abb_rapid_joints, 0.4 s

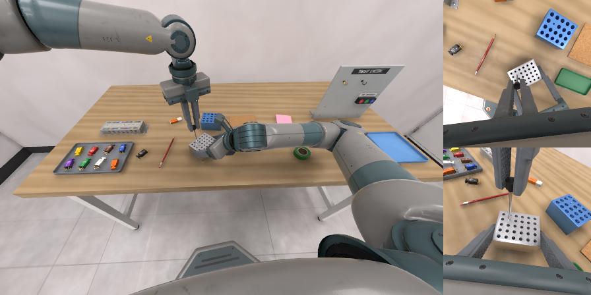R joints 65 38 -76 139 -144 76 -123, 539 -21 34, 56 48 -67, 65 -76 0, 95. L joints 115 17 -104 103 -68 80 103, 543 11 145, 0 0 -100, 37 -93 0, 14. Torso joints 571. Camera 132 -15 493, 64 -12 -76, -18 -98 0
T_ROB_R: MoveAbsJ [64.8,37.5,-76.0,138.7,-144.4,76.0,-123.5], vmax, fine, tool0;
T_ROB_R: g_MoveTo 95.0;
T_ROB_L: MoveAbsJ [114.8,17.0,-103.7,102.6,-68.3,79.7,102.5], vmax, fine, tool0;
T_ROB_L: g_MoveTo 14.5;
Set_torso [571.0];

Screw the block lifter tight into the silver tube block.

T_ROB_R: MoveAbsJ [64.9,37.5,-75.9,138.7,-144.2,76.0,-123.3], vmax, fine, tool0;
T_ROB_R: g_MoveTo 89.0;
T_ROB_L: MoveAbsJ [109.9,17.7,-97.1,102.2,-71.7,85.6,46.8], vmax, fine, tool0;
T_ROB_L: g_MoveTo 8.5;
Set_torso [569.9];
